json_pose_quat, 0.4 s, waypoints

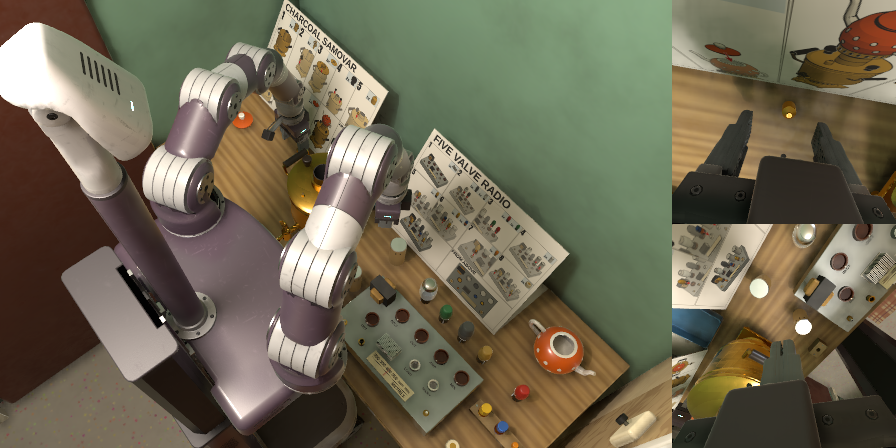R 389 -19 281, -1 0 -100, -69 -72 0, 1. L 445 410 48, 1 0 -100, 0 -100 0, 66. Base. Camera -80 -465 1483, 28 37 -88, 78 -62 -2
{"right": {"position": [0.389, -0.019, 0.281], "rotation": [0.000, -0.928, 0.373, 0.006], "gripper": 0.001}, "left": {"position": [0.445, 0.410, 0.048], "rotation": [0.002, -1.000, 0.000, -0.004], "gripper": 0.066}, "base": [0.000, 0.000, 0.000]}

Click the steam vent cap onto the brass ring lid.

{"right": {"position": [0.398, -0.140, 0.259], "rotation": [0.000, -0.966, 0.257, 0.004], "gripper": 0.006}, "left": {"rotation": [0.003, -1.000, 0.000, -0.005]}}
